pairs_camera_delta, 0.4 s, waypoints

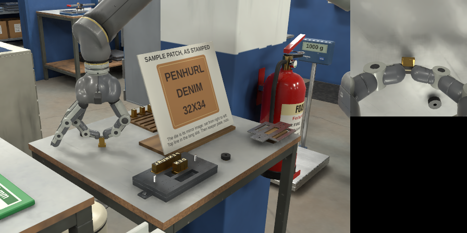R -196 54 1017, -1 93 36, -99 3 -12, 6, tips 0 -16 158, 30 113 166, 0 13 160, -30 110 167. Base. Camera 446, 1 -94 -35

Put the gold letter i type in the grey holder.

position x=+0 y=-31 z=-12 grip=-6 thumb thumb_x=+0 thumb_y=+2 thumb_z=-2 index index_x=+0 index_y=-3 index_z=+2 middle middle_x=+0 middle_y=-4 middle_z=-2 ring ring_x=+0 ring_y=+1 ring_z=+0 | base forward=+0 left=+0 turn_left=+0.0
